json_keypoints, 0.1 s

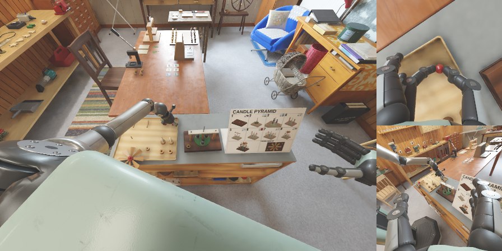R 427 -282 445, 25 93 -27, 94 -30 -14, 126, tips 0 -75 145, 23 74 147, 0 74 147, -23 74 147. L 599 344 29, 31 -7 -95, -22 -98 0, 12, tips 0 16 145, 23 -78 145, 0 -13 147, -23 -79 144. Base. Head 22 56. Camera 120 26 835, 52 21 -83, 37 -93 0
{"right": {"points": [396.6, -393.9, 477.3, 357.6, -260.8, 455.2, 495.6, -304.0, 434.4], "thumb": [0.0, -75.3, 145.1], "index": [23.0, 73.6, 146.7], "middle": [0.0, 73.6, 146.7], "ring": [-23.0, 73.6, 146.7]}, "left": {"points": [561.8, 352.0, 143.1, 595.6, 328.3, 29.3, 602.7, 359.4, 29.4], "thumb": [0.0, 16.4, 144.6], "index": [23.0, -77.8, 144.9], "middle": [0.0, -13.2, 146.7], "ring": [-23.0, -78.9, 144.4]}, "base": [0.0, 0.0, 0.000], "head": [0.384, 0.975]}

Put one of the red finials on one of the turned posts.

{"right": {"points": [396.3, -393.6, 477.7, 357.3, -260.5, 455.5, 495.4, -303.7, 434.9]}, "left": {"points": [570.7, 326.5, 168.2, 604.1, 305.6, 54.4, 610.2, 324.6, 54.5], "thumb": [0.0, 5.3, 140.1], "index": [23.0, -77.5, 145.0], "middle": [0.0, 3.9, 139.7], "ring": [-23.0, -78.1, 144.7]}, "head": [0.383, 0.972]}
